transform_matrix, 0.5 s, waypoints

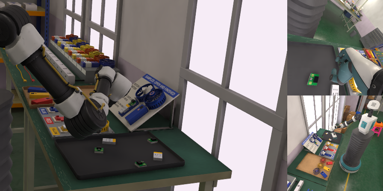R 376 -320 53, 0 0 -100, 6 100 0, 15, tips 17 26 106, 17 68 108, 6 44 75, -10 40 66, -21 39 60. Base. Camera -1045 -705 645, 95 13 -28, 16 -98 9
matrix: -0.998 0.057 0.002 0.376 0.057 0.998 -0.002 -0.320 -0.002 -0.002 -1.000 0.053; gripper: 0.015; thumb: 0.017 0.026 0.106; index: 0.017 0.068 0.108; middle: 0.006 0.044 0.075; ring: -0.010 0.040 0.066; little: -0.021 0.039 0.060
base: 0.000 0.000 0.000

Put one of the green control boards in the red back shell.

matrix: -0.998 0.057 0.002 0.376 0.057 0.998 -0.002 -0.319 -0.002 -0.002 -1.000 0.053; gripper: 0.014; index: 0.017 0.068 0.107; ring: -0.011 0.040 0.066
base: -0.014 -0.020 0.041
